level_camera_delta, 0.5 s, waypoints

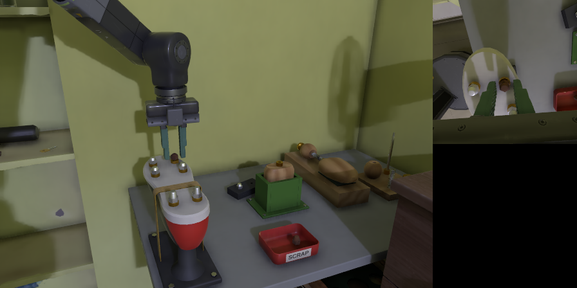R -99 284 703, 0 100 0, 96 0 27, 25. Camera 479, 0 35 94, 100 1 0

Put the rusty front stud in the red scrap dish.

R500500500500501500481
